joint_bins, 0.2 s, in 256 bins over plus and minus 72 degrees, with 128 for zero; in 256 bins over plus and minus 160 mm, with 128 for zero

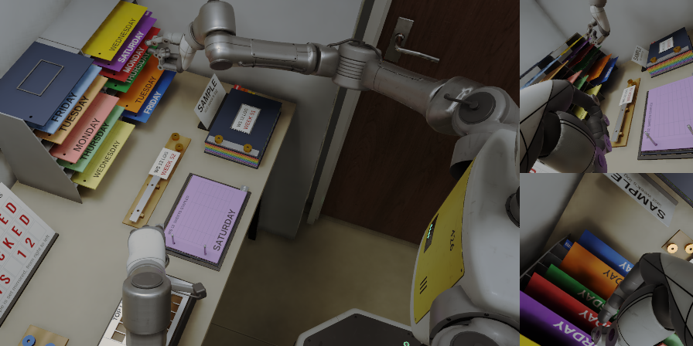R joints 45 47 -30 86 40 -69 -147, 846 -394 229, 98 0 -20, -20 1 -98, 0, tips 17 39 134, 18 62 136, 6 47 80, -11 44 71. L joints 82 62 -109 106 -12 -1 98, 618 89 161, 13 -23 -96, -49 83 -27, 0, tips 25 -66 95, 24 -60 110, 6 -43 69, -11 -41 63. Torso joints 777. Base. Camera 346 483 1128, 12 -56 -82, -95 -31 8

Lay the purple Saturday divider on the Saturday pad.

128 128 128 128 128 128 128 0 128 128 128 128 128 128 128 128 128 128 128 128 128 128 128 128 128 128 128 0 128 129 128 128 128 128 128 128 128 128 128 128 128 128 128 128
